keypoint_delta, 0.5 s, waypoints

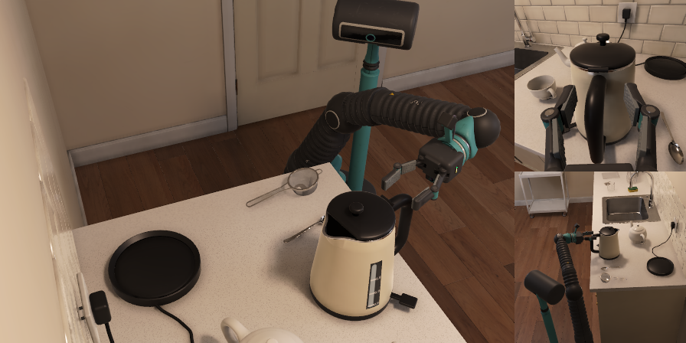R 258 724 792, -75 14 -65, -65 -1 76, 58. Camera 1824, -1 65 76, 100 1 0

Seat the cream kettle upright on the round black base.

R510543492478489513490489522
